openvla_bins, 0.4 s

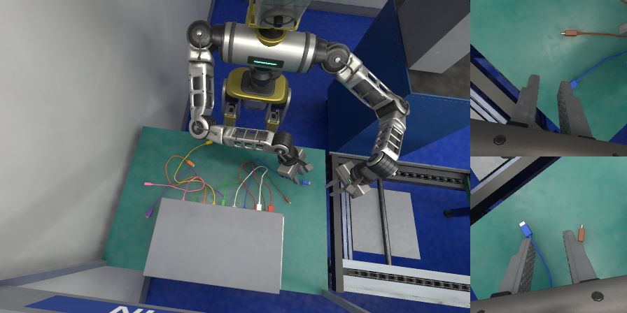R 244 79 841, 45 59 67, -54 78 -32, 33. L 353 121 803, -35 46 82, -44 -85 29, 22. Base. Camera 971, 4 -35 -94

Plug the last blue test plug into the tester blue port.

157 130 179 128 110 62 76 128 128 128 128 128 128 51 128 128 128
